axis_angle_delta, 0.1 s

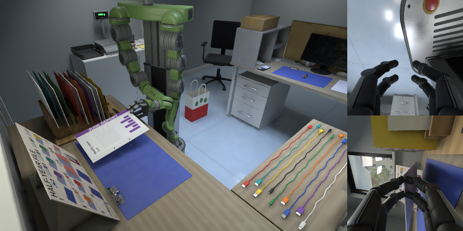R 489 179 956, 93 -33 15, 11 -13 -98, 0, tips 18 -7 146, 18 6 145, -18 6 145, -18 -7 146. L 42 226 404, -33 11 -94, -26 -97 -2, 29, tips 18 23 146, 18 -22 147, -18 -22 147, -18 22 147. Base. Camera 1228 860 1576, -73 -41 -55, -49 87 1

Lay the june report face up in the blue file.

right position: -0.1 0.1 -1.0; rotation: 0.85 -0.51 -0.14 1.8; thumb: 0.0 2.7 -1.8; index: 0.0 -3.5 -2.4; middle: 0.0 -3.4 -2.3; ring: 0.0 3.6 -2.7
left position: 0.0 0.0 0.0; rotation: 0.99 -0.14 0.00 0.1; gripper: 2.9; thumb: 0.0 0.0 0.1; index: 0.0 -0.1 0.0; middle: 0.0 -0.1 0.0; ring: 0.0 0.1 0.0
